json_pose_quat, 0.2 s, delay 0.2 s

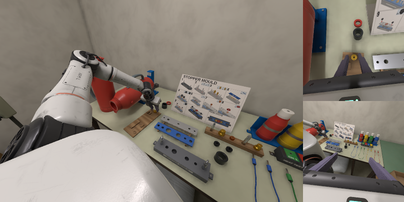R 164 -332 458, 71 46 -53, 52 -85 -4, 128. L 499 547 44, 40 18 -90, 40 -92 0, 38. Base. Head 54 35. Camera 121 71 546, 48 66 -57, 81 -59 0
{"right": {"position": [0.164, -0.332, 0.458], "rotation": [0.149, -0.845, -0.227, -0.461], "gripper": 0.128}, "left": {"position": [0.499, 0.547, 0.044], "rotation": [0.048, -0.954, -0.199, -0.221], "gripper": 0.038}, "base": [0.000, 0.000, 0.000], "head": [0.943, 0.612]}

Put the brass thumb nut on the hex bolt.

{"right": {"position": [0.165, -0.332, 0.458]}, "left": {"position": [0.507, 0.550, 0.027], "rotation": [0.045, -0.953, -0.199, -0.223]}, "head": [0.941, 0.611]}
